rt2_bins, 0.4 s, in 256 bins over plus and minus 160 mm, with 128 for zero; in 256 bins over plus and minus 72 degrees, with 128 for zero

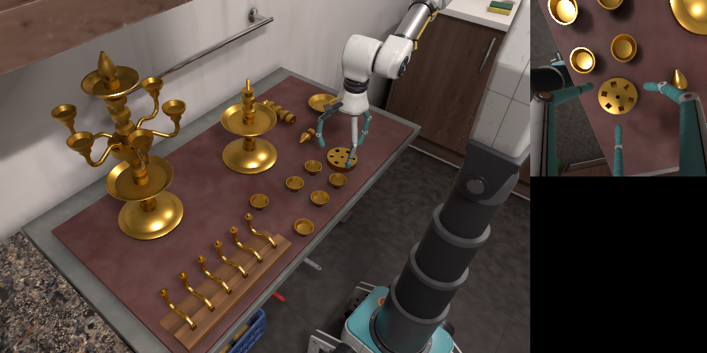R 360 -49 58, 0 0 -100, 76 -65 0, 109, tips 0 -61 199, 53 31 200, -53 30 200. Base. Camera -80 708 791, 50 -50 -70, -71 -71 1

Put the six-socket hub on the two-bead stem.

0 128 128 128 128 128 128 97 128 128 128 128 128 128 128 128 128 128 128 128
